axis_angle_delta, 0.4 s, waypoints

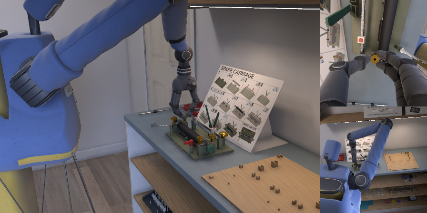R 638 -6 94, 0 1 -100, -97 -24 0, 13, tips 0 -18 176, 15 17 177, -15 17 178. Base. Camera 323 -1454 597, 13 94 -30, 99 -15 -5

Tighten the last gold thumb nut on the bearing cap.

position: -0.1 -0.2 0.0; rotation: 0.00 0.01 -1.00 47.1; gripper: 0.0; thumb: 0.0 0.9 -0.4; index: 0.0 -0.5 -0.2; middle: 0.0 -0.9 -0.3
base: 0.0 0.1 0.0
